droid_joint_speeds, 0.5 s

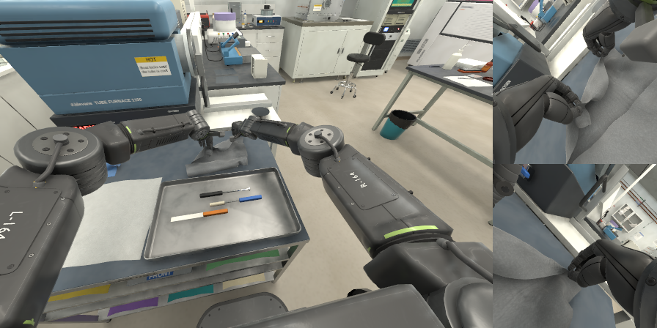R joints 85 10 -114 40 70 -18 43, 777 -89 26, 31 8 -95, 92 23 32, 0, tips 12 38 103, 17 48 105, 3 46 104, -10 43 102, -23 45 92. L joints 95 11 -114 61 72 -47 59, 689 34 51, 1 0 -100, -100 9 -1, 0, tips 14 -37 102, 18 -49 104, 3 -48 104, -11 -45 102, -23 -46 92. Torso joints 616. Base. Camera 134 -16 507, 68 -13 -72, -19 -98 0

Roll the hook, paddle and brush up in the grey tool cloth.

[0.08, 0.02, -0.01, 0.16, -0.22, -0.23, 0.36, 1.00, 0.000, 0.000, 0.000, 0.000, 0.000, 0.000, 0.000, 0.000, 0.000, 0.000, 0.000, 0.000, 0.000, 0.000, 0.000, -0.03, 0.03, 0.00, -0.09, -0.11, 0.11, 0.00, 1.00, 0.000, 0.000, 0.000, 0.000, 0.000, 0.000, 0.000, 0.000, 0.000, 0.000, 0.000, 0.000, 0.000, 0.000, 0.000, 0.000, 0.000, 0.000, 0.000]
